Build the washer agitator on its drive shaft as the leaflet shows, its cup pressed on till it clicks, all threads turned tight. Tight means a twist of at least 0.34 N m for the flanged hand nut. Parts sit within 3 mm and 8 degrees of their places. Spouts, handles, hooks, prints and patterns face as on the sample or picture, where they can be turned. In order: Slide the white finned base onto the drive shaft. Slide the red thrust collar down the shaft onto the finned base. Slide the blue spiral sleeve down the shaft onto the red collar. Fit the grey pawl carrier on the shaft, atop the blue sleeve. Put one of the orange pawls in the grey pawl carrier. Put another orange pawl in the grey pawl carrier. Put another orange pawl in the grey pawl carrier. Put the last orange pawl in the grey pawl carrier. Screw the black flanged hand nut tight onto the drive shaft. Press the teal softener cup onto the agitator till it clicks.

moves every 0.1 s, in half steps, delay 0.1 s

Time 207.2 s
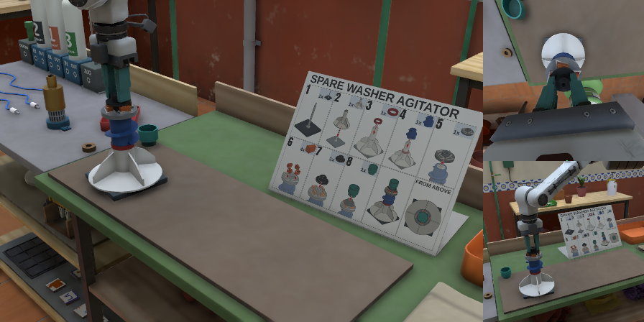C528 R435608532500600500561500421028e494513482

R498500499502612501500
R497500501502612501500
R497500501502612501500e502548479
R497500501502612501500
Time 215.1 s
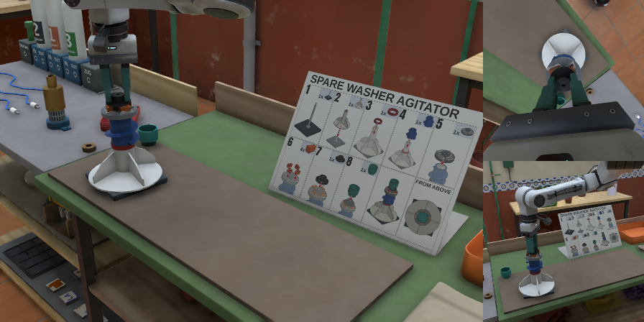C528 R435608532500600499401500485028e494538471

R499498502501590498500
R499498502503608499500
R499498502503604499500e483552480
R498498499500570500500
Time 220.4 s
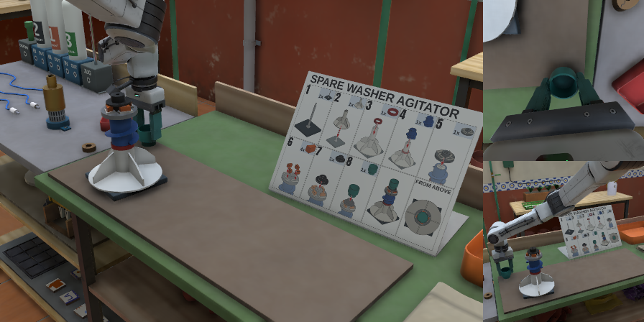C528 R441653582500600500422500562051e452558505

hold
R498486499
R499466497e528484494
R499438484e555476482
R497414467e573472469
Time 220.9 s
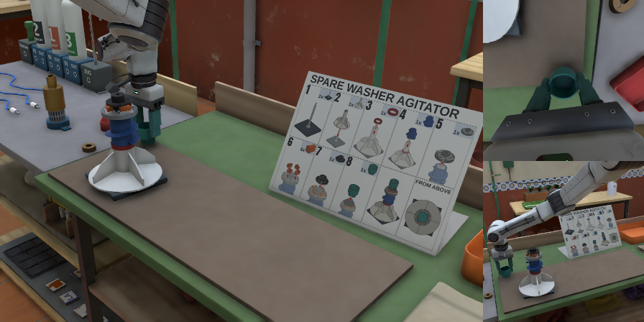C528 R441648581500600500422500562051e459555503

R495396450e581470454
R493384440e579468449
R493382433e572468450
R492384430e564466452
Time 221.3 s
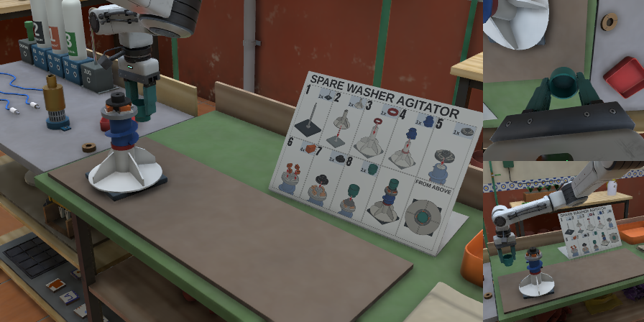C528 R439625571500600501422500562051e476549492

R492388426e556464455
R490392420e550464456
R490398413e545470454
R488412408e542474450
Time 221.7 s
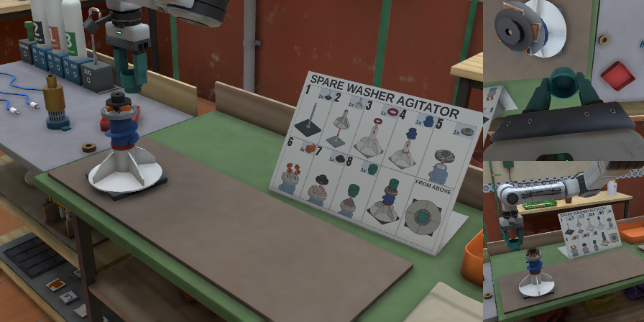C528 R437602554500600501422500562051e487542481

R488446403e534488445
R491484407e523506444
R493514433e513518455
R494530465e503520472
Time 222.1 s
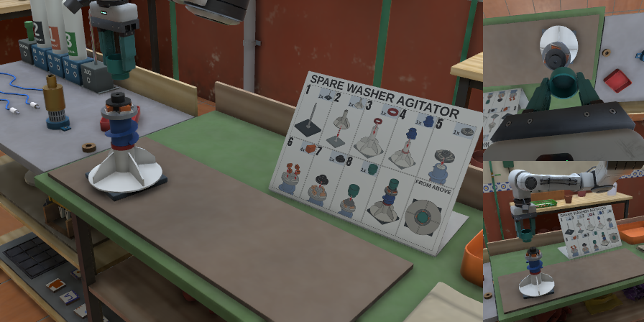C528 R435593535500600501422500562051e492542470

R496524486
R498512495
hold
hold
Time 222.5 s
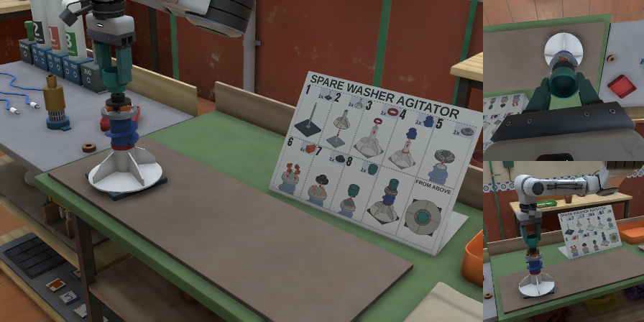C528 R435597532500600500422500562051e492544468

hold
R502506501
R502512501
R500516500
R500516500
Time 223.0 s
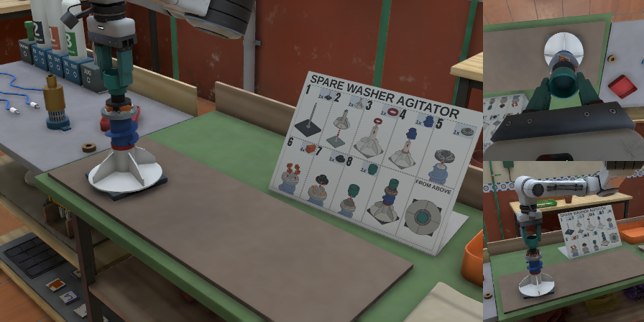C528 R435599532500600500422500562051e492545468

R500516500
R500520500
R500522500
hold
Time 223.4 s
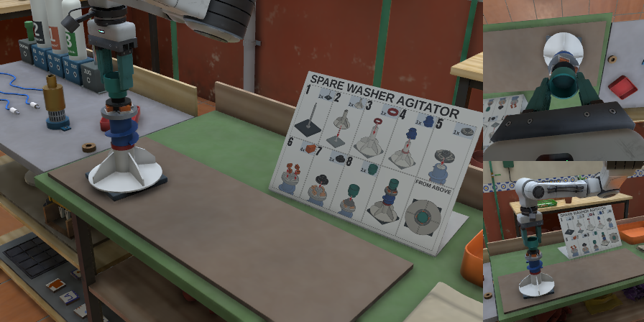C528 R435602532500600500422500562051e491547467

hold
R501506498
R501512498
R501518498
R501526498
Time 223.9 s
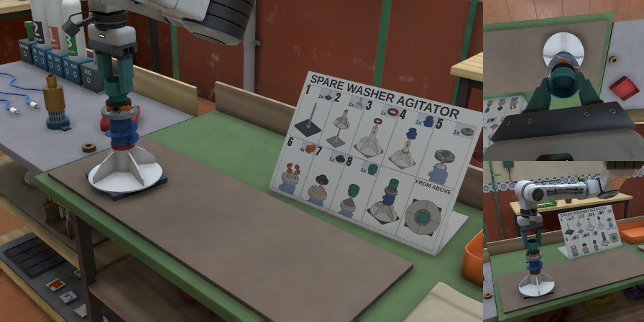C528 R435603532500600500422500562051e491547467

R501532498
R501536498
R501538498
R502500501
hold
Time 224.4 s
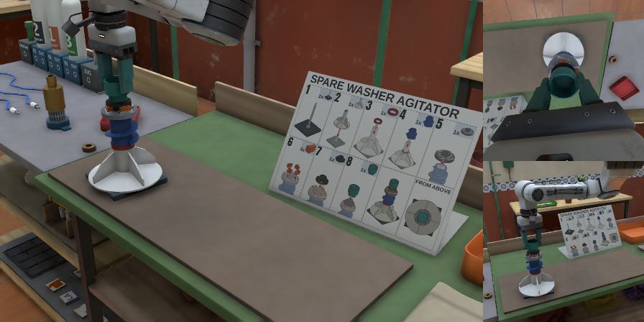C528 R435603532500600500422500562051e491547467

hold
hold
hold
R502498501
R502494501
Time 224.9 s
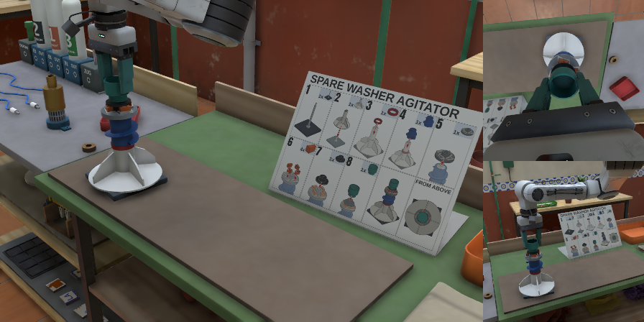C528 R435603532500600500422500562051e491547467

hold
hold
R502494501500500500512
hold
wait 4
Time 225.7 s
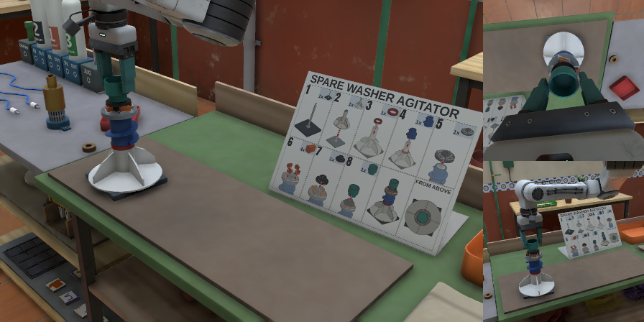C528 R435602532500600500422500562063e491547467

R497498501
hold
hold
hold
R501488498500500500531
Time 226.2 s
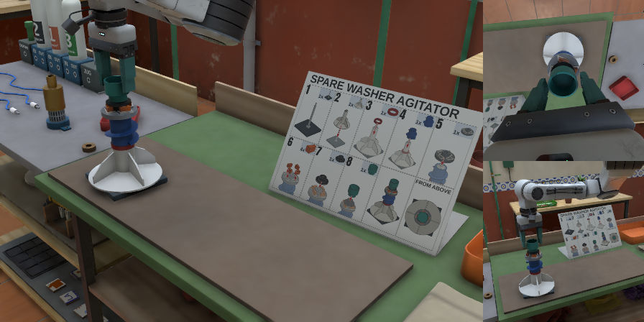C528 R435602532500600500422500562063e491547468

R501474498
R498450499
R495432497e517444518
R483428484e523422521
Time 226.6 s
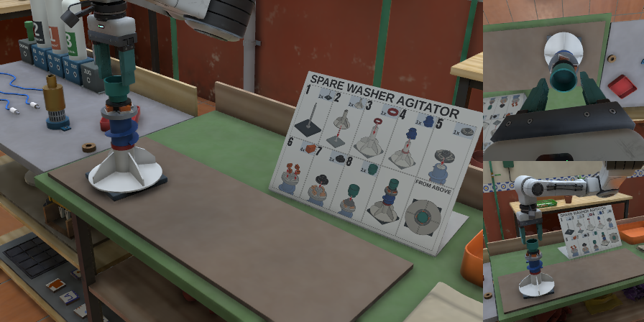C528 R435594532500600500422500562071e493541470

R473436470e514442516
R469458468e502472513
R473478474e503474511
R483490484e504470509
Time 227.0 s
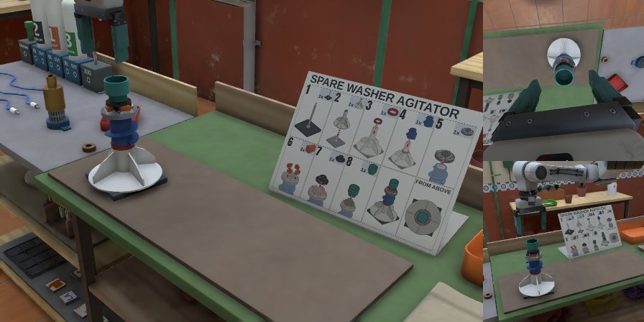C528 R429583527500600500422500562094e495531473

Re503472506
R499498497
hold
hold
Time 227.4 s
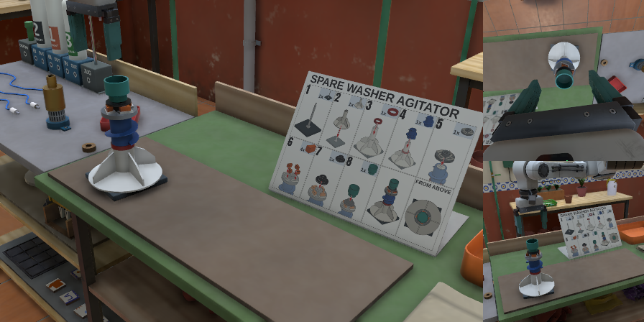C528 R428582525500600500422500562094e496528473

hold
hold
hold
hold
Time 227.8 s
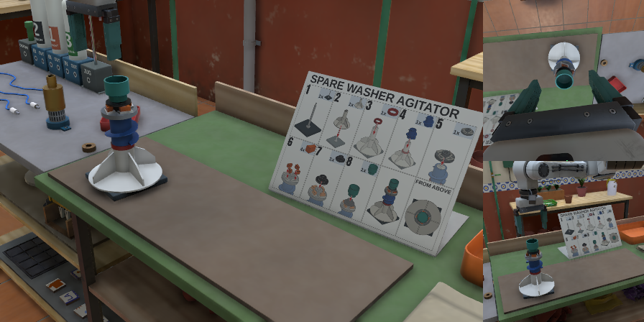C528 R428582525500600500422500562094e496528473

hold
hold
hold
hold
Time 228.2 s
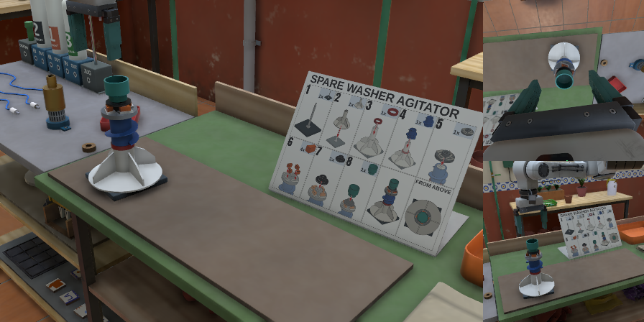C528 R428582525500600500422500562094e496528473

done
